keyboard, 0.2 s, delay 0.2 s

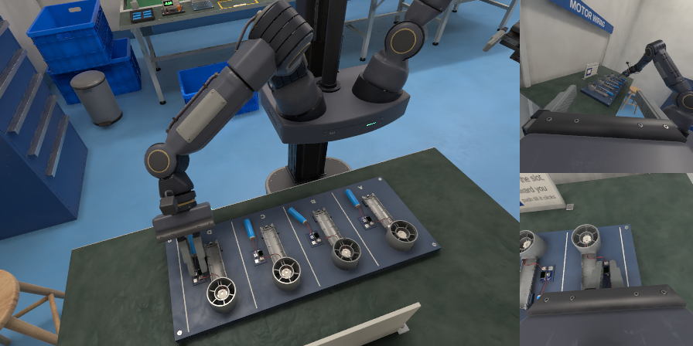R -160 548 267, 20 73 -65, -96 0 -29, 12. L 551 329 633, -75 7 -65, -65 -21 73, 110. Base. Camera 575, -4 72 69, 100 6 0

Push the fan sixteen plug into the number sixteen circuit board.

R> a1 i7 j2
